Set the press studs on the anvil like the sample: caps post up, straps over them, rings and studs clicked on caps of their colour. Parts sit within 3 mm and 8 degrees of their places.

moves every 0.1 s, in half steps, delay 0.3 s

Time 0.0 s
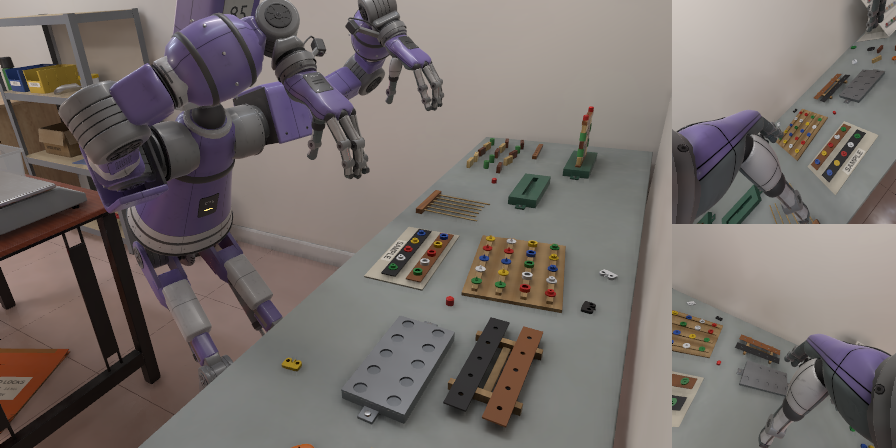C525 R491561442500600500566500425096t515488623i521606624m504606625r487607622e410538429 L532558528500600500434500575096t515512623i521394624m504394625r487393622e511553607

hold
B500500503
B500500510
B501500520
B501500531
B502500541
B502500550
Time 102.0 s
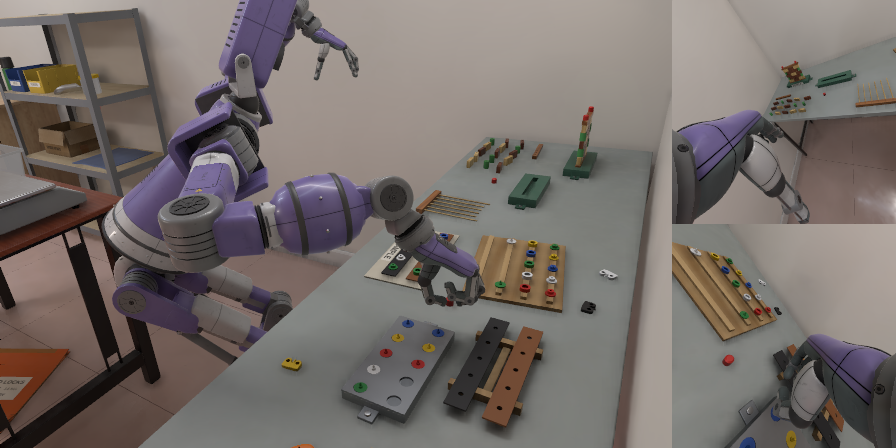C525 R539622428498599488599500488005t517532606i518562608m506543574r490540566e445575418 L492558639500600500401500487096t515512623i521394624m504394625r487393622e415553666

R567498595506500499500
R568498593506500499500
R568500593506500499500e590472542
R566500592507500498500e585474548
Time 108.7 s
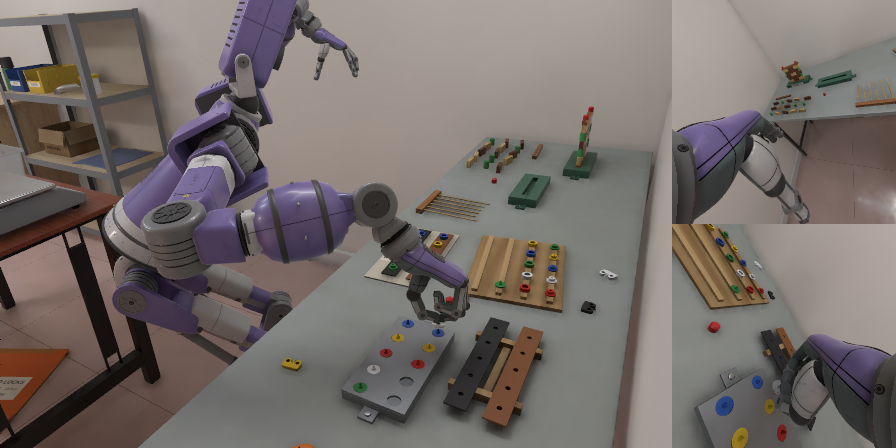C525 R526622408497596473599500488000t517539606i520551608m507544569r490541561e428581418 L492558639500600500401500487096t515512623i521394624m504394625r487393622e415553666

R467512452497500500500e474510507
R475510464
R482510475
R489506483
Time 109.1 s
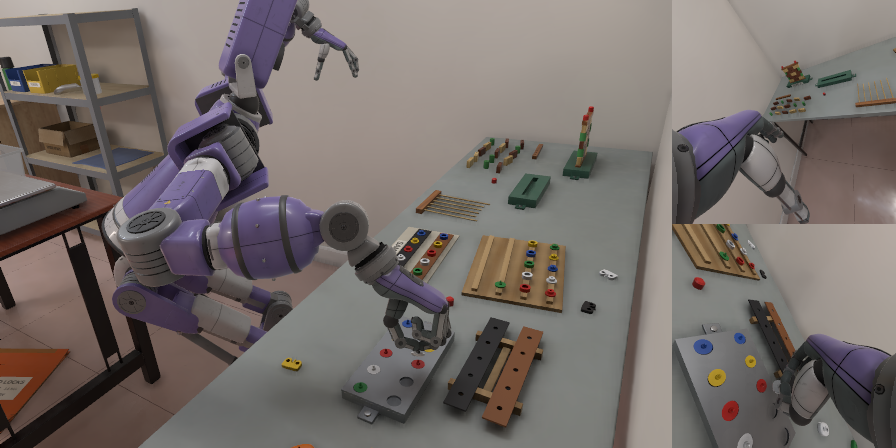C525 R516623394497595470599500488000t517539606i520551608m507544569r490541561e420584420 L492558639500600500401500487096t515512623i521394624m504394625r487393622e415553666

R495502493
hold
hold
hold
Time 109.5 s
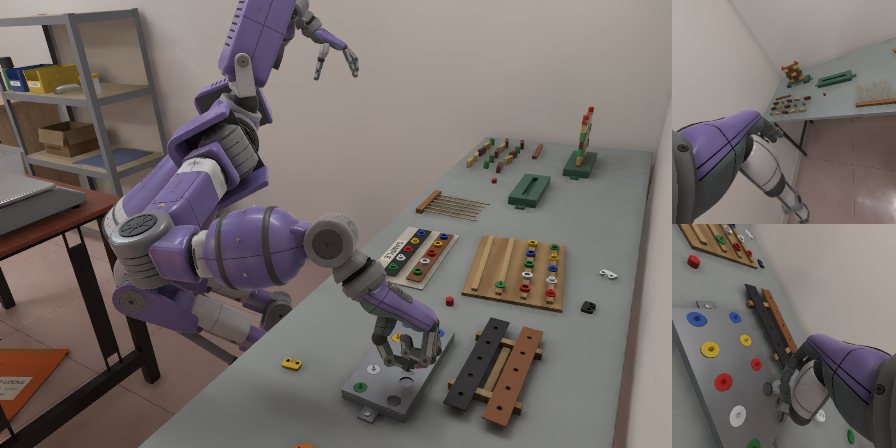C525 R513624390497595469599500488000t517539606i520551608m507544569r490541561e419585420 L492558639500600500401500487096t515512623i521394624m504394625r487393622e415553667

hold
R501504498
R501510498
R500516500
R500516503
R500514503
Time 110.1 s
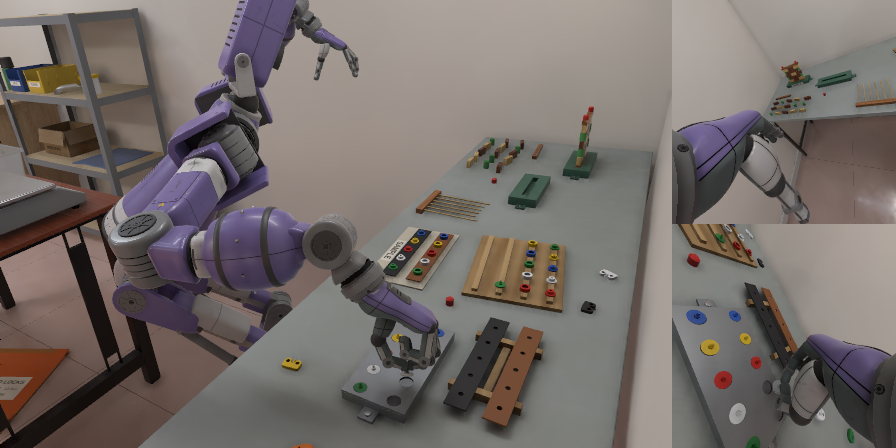C525 R513625389497595469599500488000t517539606i520551608m507544569r490541561e418585420 L492558639500600500401500487096t515512623i521394624m504394625r487393622e415553667

R500512503
R499508504
R501504506
R502502504506500499500
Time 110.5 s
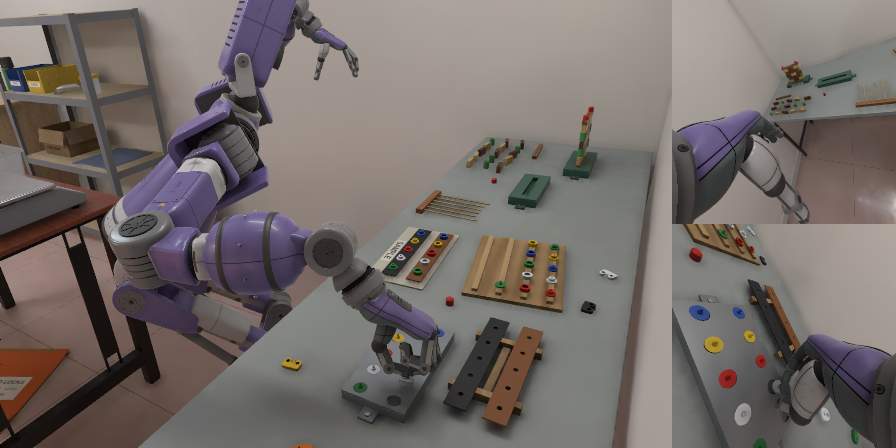C525 R513628390497595469599500488000t517539606i520551608m507544569r490541561e418585420 L492558639500600500401500487096t515512623i521394624m504394625r487393622e415553667

R500502503511500499500
R501504498518500497500
R500504497521500497500i500498499
R500502497514500499500t500501500i500499500
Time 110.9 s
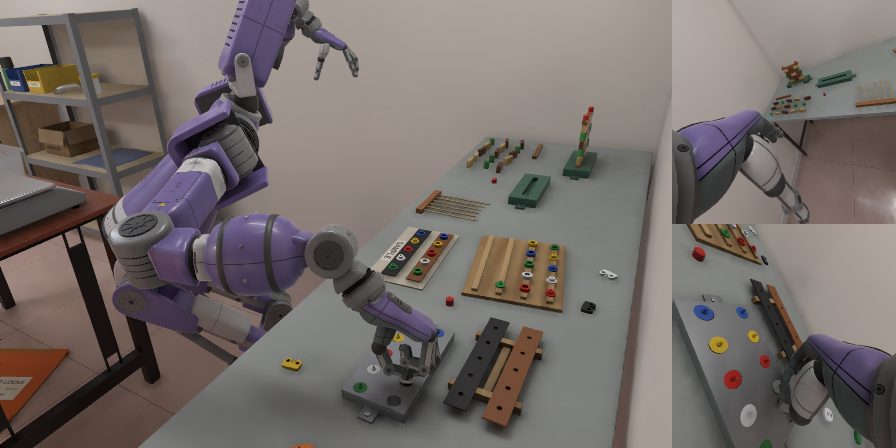C525 R513629391497596472599500488000t517539606i520551608m507544569r490541561e418585420 L492558639500600500401500487096t515512623i521394624m504394625r487393622e415553667

R500500500506500499500t500499500i500501500
Rt500498500i500503500m500500501r500500501
R500500500t500492500i499509500m500500503r500499503
Ri499509500m500499504r500499504
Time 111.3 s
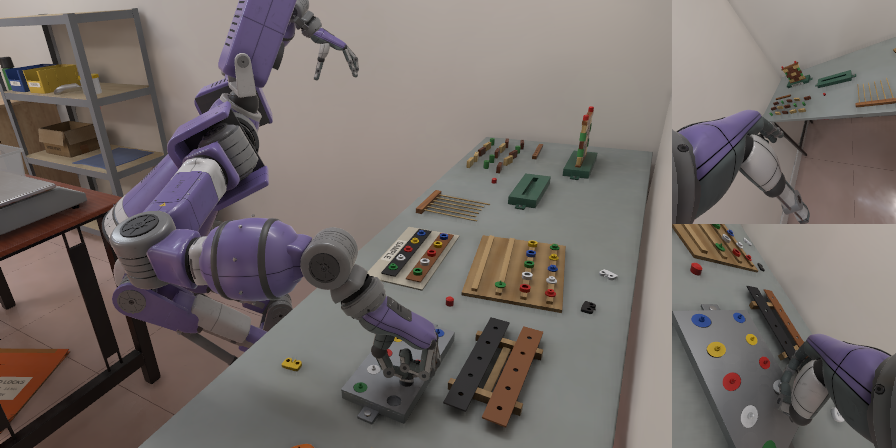C525 R513630391498598482599500488000t517539607i519551608m507544569r490541561e419585420 L492558639500600500401500487096t515512623i521394624m504394625r487393622e415553667

Rt501496500i499507500m500499504
Ri499503500r500500502
hold
Rr500500501
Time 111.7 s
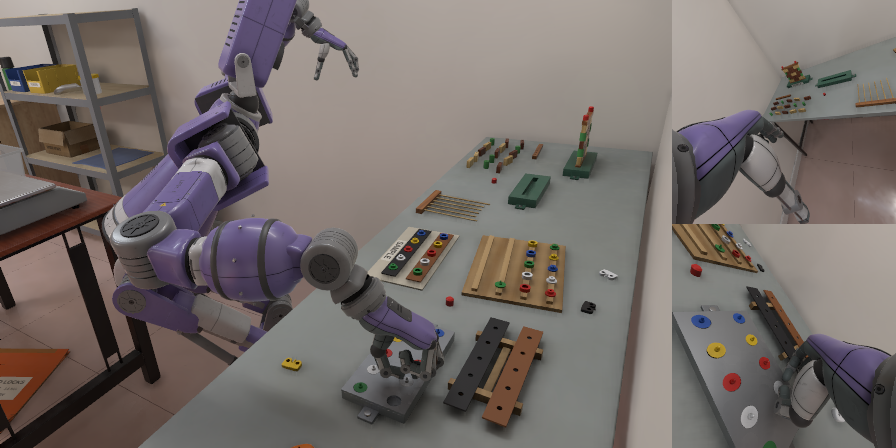C525 R513630391498598483599500488003t517533606i519559608m507544571r490540563e419585420 L492558639500600500401500487096t515512623i521394624m504394625r487393622e415553667

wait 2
R500492500
R503482503502500501500e506506499
R513472513
R524468525503500500500
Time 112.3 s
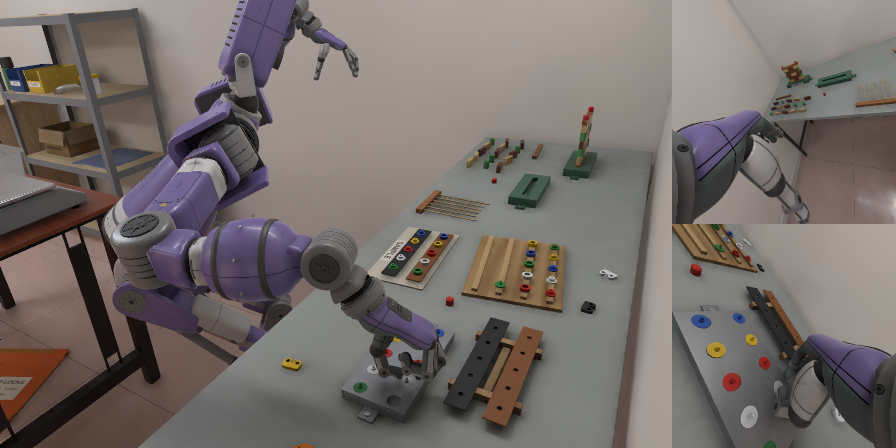C525 R513629391498598483599500488005t518532606i518562608m507543574r490540566e419585420 L492558639500600500401500487096t515512623i521394624m504394625r487393622e415553667

R541472545504500498500
R554484561506500499500
R565492575506500499500
R570498579506500499500
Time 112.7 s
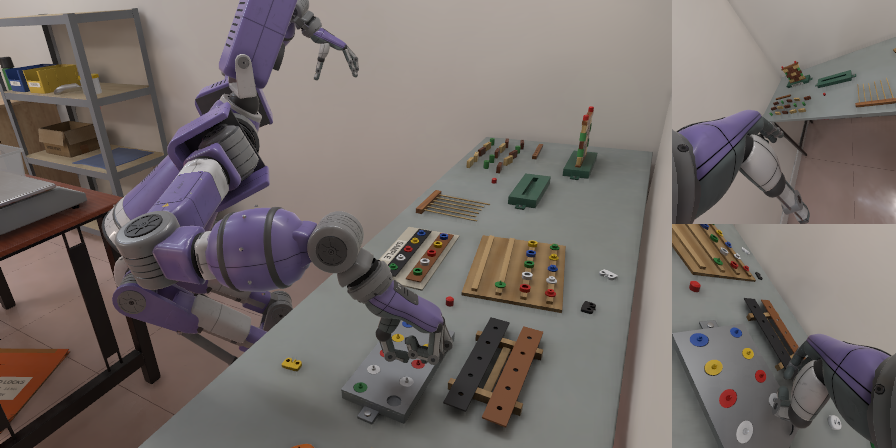C525 R517624394498599484599500488005t518532606i518562608m507543574r490540566e421585420 L492558639500600500401500487096t515512623i521394624m504394625r487393622e415553666

R571500580507500498500
R571498580508500499500
R570498579508500499500
R570498579508500499500
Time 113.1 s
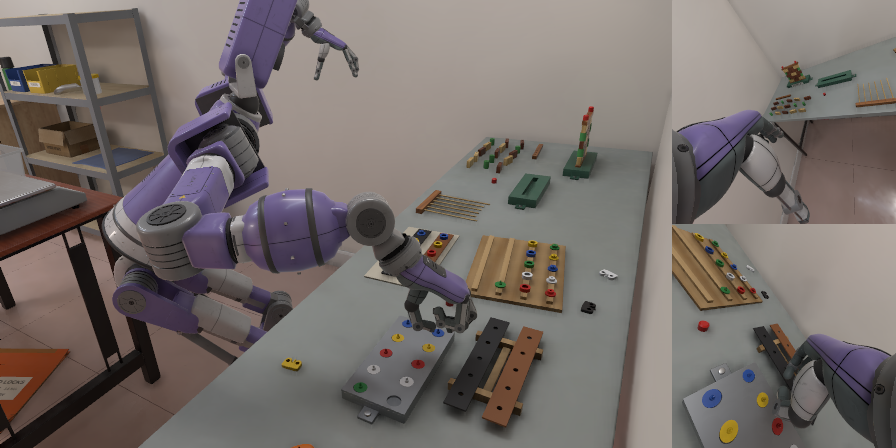C525 R532622412499599489599500488005t518532606i518562608m507543574r490540566e434579417 L492558639500600500401500487096t515512623i521394624m504394625r487393622e415553666

R571500580507500498500
R572498579507500498500
R568500575507500498500
R559502567507500498500
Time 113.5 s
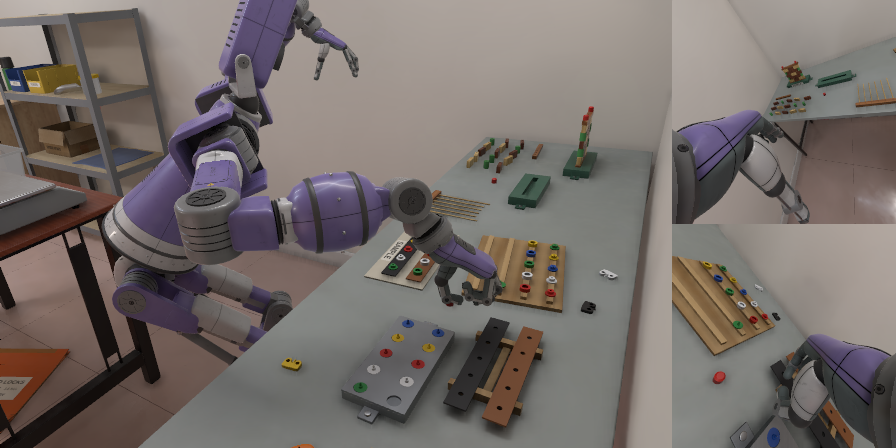C525 R546622428499600494599500488005t518532606i518562608m507543574r490540566e449574418 L492558639500600500401500487096t515512623i521394624m504394625r487393622e415553666

R551506558e558480517
R546506551504500498500e554480519
R535508539e544486516
R527512530e533494514
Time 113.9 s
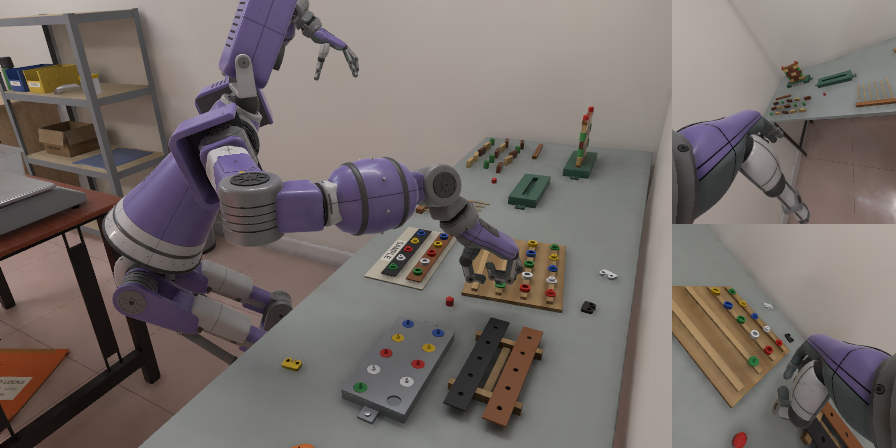C525 R559623442500600498599500488005t518532606i518562608m507543574r490540566e463570422 L492558639500600500401500487096t515512623i521394624m504394625r487393622e415553666

R519508521e521496510
R514504514e515496507
hold
hold
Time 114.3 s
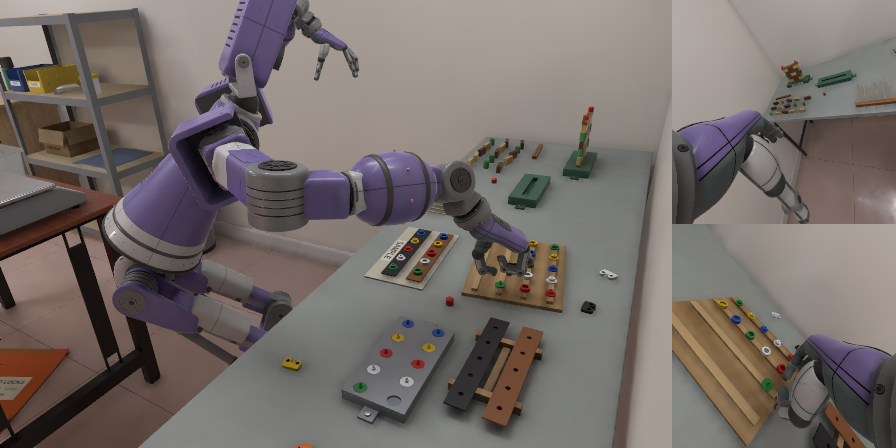C525 R564624449500600499599500488005t518532606i518562608m507543574r490540566e469568425 L492558639500600500401500487096t515512623i521394624m504394625r487393622e415553667

hold
R500500500502500501500
hold
hold
hold
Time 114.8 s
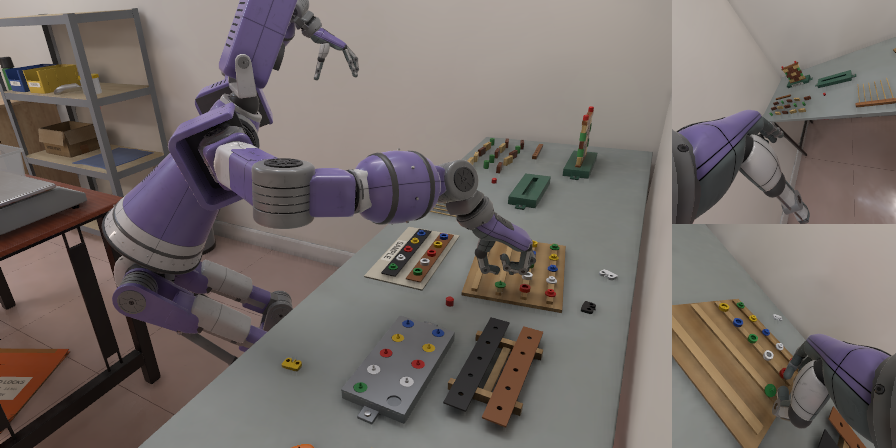C525 R565625450500600499599500488005t518532606i518562608m507543574r490540566e471567426 L492558639500600500401500487096t515512623i521394624m504394625r487393622e415553666

R499508504
R499514507
R501520508
R501522506
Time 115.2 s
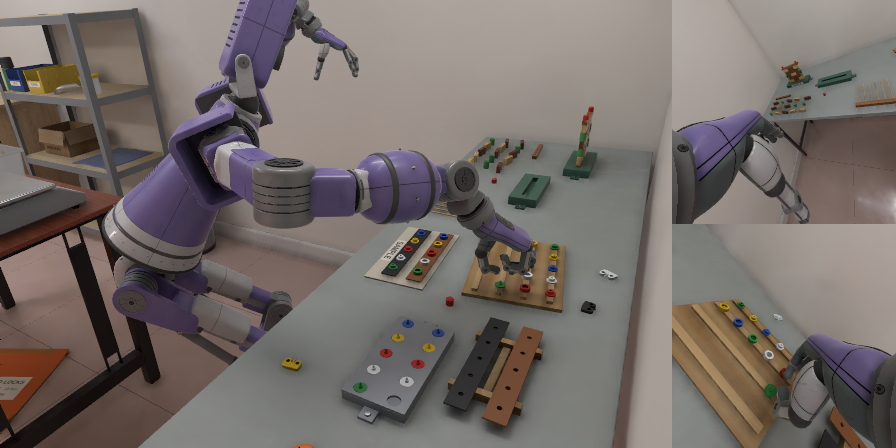C525 R565625450500600500599500488005t518532606i518562608m507543574r490540566e471567426 L492558639500600500401500487096t515512623i521394624m504394625r487393622e415553666

R500520503
R499514502
R500508500
R500506500
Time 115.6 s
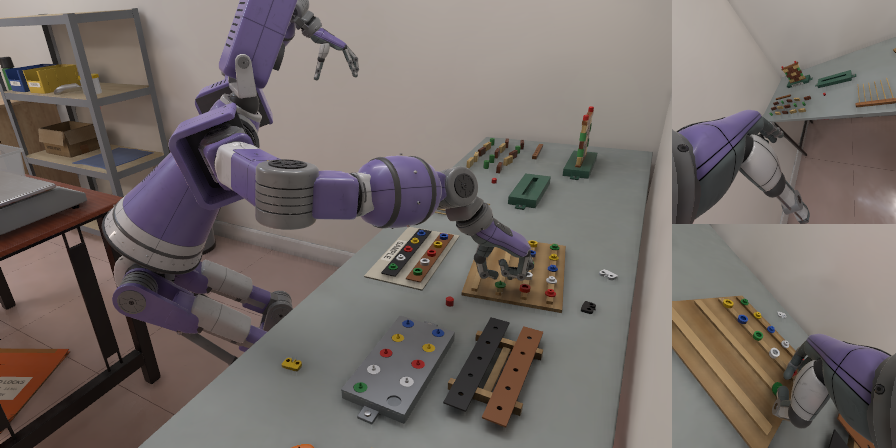C525 R565629451499600500599501488005t518532606i518562608m507543574r490540566e472568426 L492558639500600500401500487096t515512623i521394624m504394625r487393622e415553666

hold
hold
Rt499503500i500497500
Rt500505500i501495500
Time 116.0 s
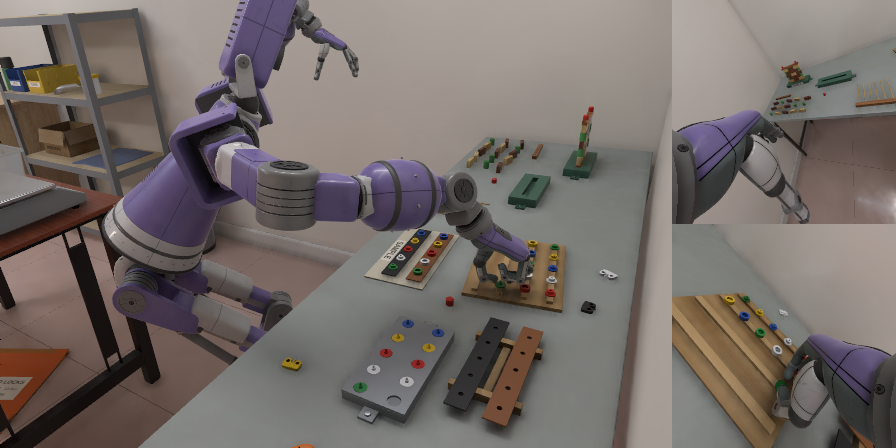C525 R565631451500600500599500488005t518532606i518562608m507543574r490540566e473568426 L492558639500600500401500487096t515512623i521394624m504394625r487393622e415553666

Ri501495500
Ri501495500
Rt500501500i500495500
Ri500495500
Rt499502500
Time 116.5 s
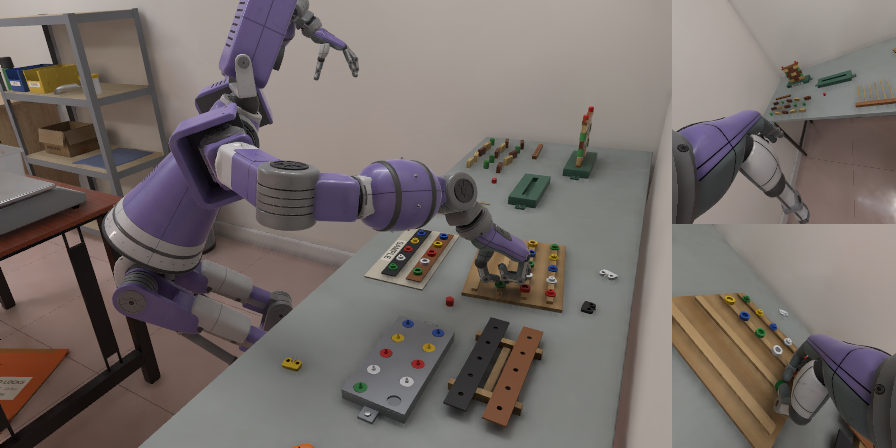C525 R565631451500600500599500488000t518537607i519556608m507543574r490540566e473568426 L492558639500600500401500487096t515512623i521394624m504394625r487393622e415553666

Rt500504500
Rt500499500
Rt501501498i501497498m500500499r500500499
Rm500500498r500500497
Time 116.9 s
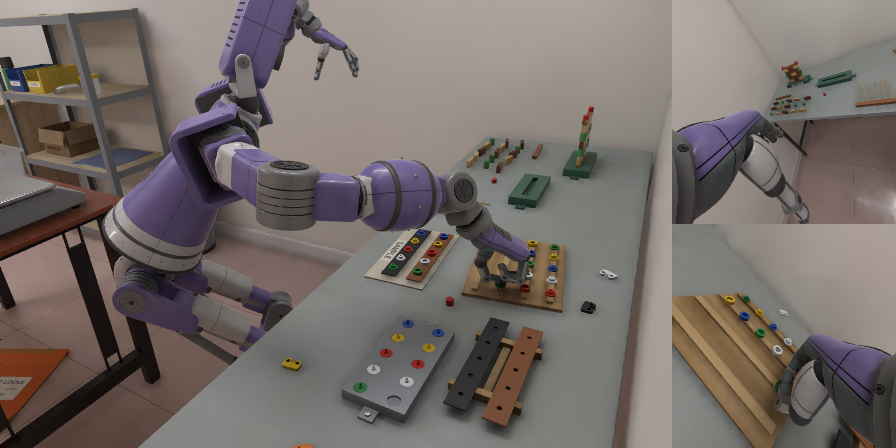C525 R565631451500600500599500488000t517538607i519552608m507543574r490540566e473568426 L492558639500600500401500487096t515512623i521394624m504394625r487393622e415553666

Rt500503498m500500497
Rt500503499m500500497r500500497
Rr500501498
Ri500497499m500501498r500501498
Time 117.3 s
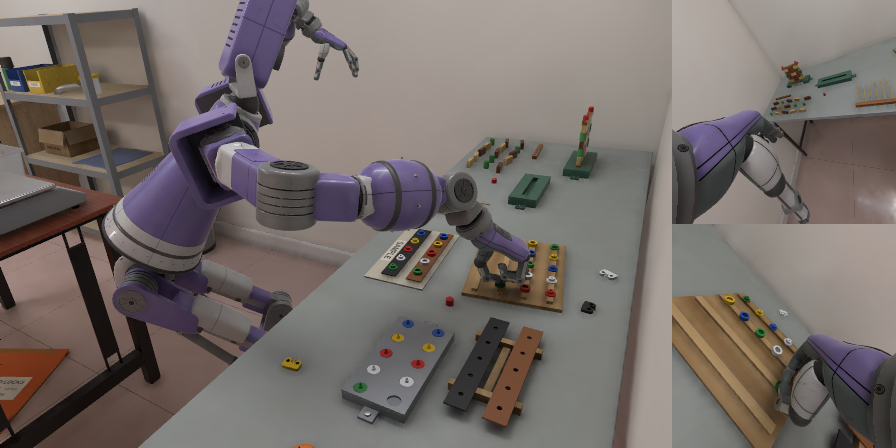C525 R565631451500600500599500488000t518538606i520552608m507543572r490540563e473568426 L492558639500600500401500487096t515512623i521394624m504394625r487393622e415553666

R500498500
R500492500
R497482497
R489470488
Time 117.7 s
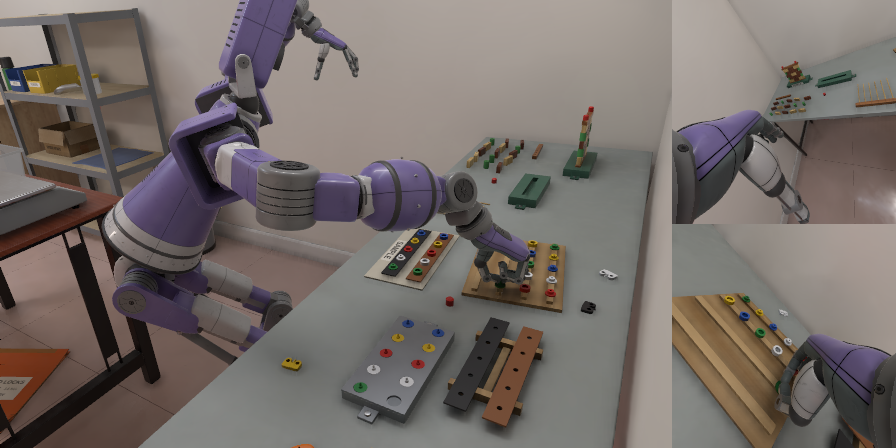C525 R565631451500600500599500488000t518538606i519552608m507544569r490541561e473568426 L492558639500600500401500487096t515512623i521394624m504394625r487393622e415553666

R478462474
R462468452497500500500
R447480435494500501500
R438490422492500501500
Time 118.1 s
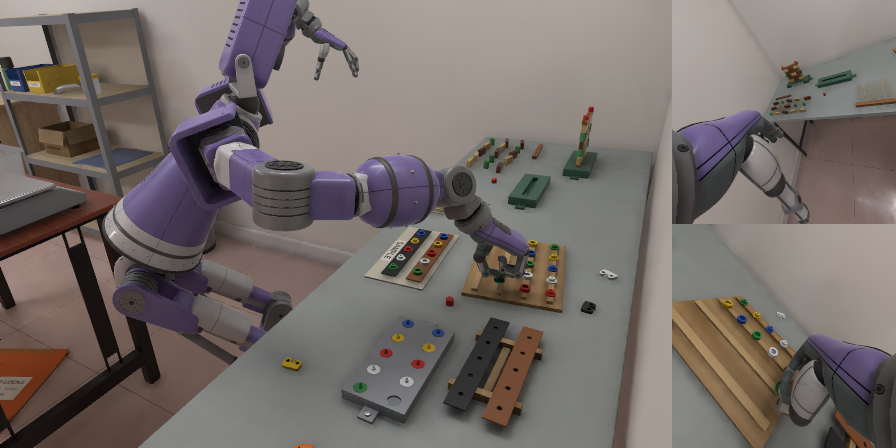C525 R563625449500600500599500488000t518538606i519552608m507544569r490541561e469568425 L492558639500600500401500487096t515512623i521394624m504394625r487393622e415553666

R433498418489500501500
R431500417487500503500
R430500418487500503500
R432500419487500503500e427530494
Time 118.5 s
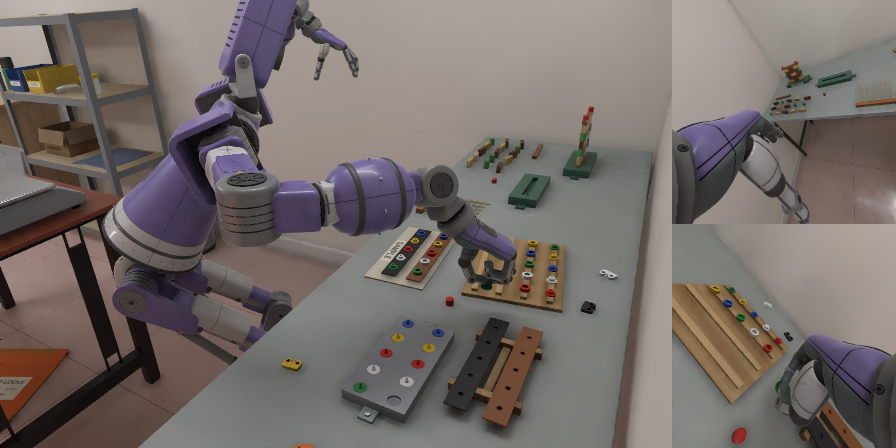C525 R551622434500600495599500488000t518538606i519552608m507544569r490541561e455572419 L492558639500600500401500487096t515512623i521394624m504394625r487393622e415553666

R432502419486500501500
R433500418485500503500
R431500417485500503500
R430500415487500503500
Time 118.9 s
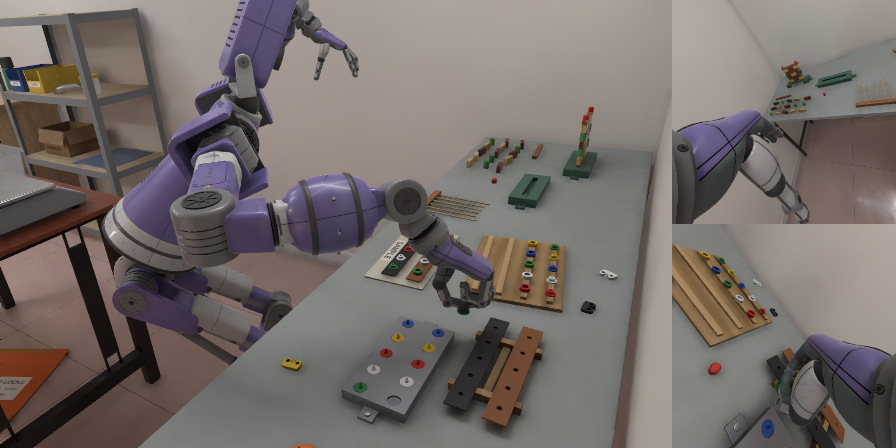C525 R537622417499599485599499488000t518538606i519552608m507544569r490541561e439578417 L492558639500600500401500487096t515512623i521394624m504394625r487393622e415553666

R432500419487500503500e444524508
R436502423487500503500e450526510
R441502427489500501500
R447506435492500501500
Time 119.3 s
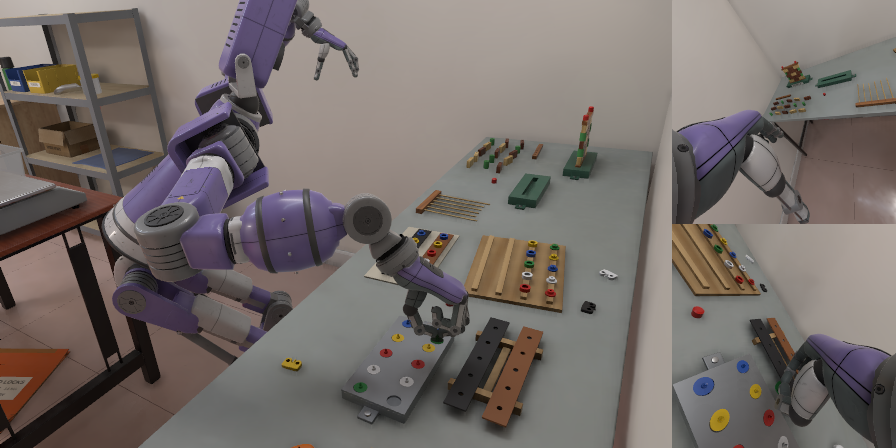C525 R523622400497597476599500488000t518538606i519552608m507544569r490541561e426582418 L492558639500600500401500487096t515512623i521394624m504394625r487393622e415553666

R454508446493500502500
R465510458
R473510467
R481508476
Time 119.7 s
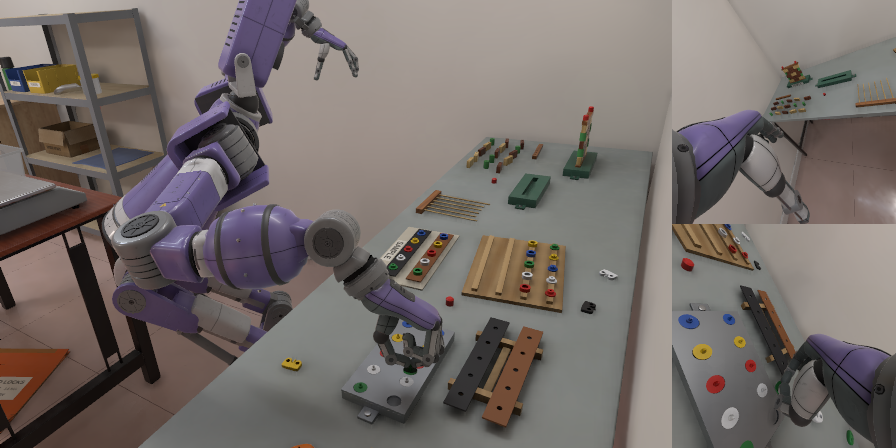C525 R513623387497595470599500488000t518538606i519552608m507544569r490541561e420585420 L492558639500600500401500487096t515512623i521394624m504394625r487393622e415553667

R489506485
R494504492
hold
hold
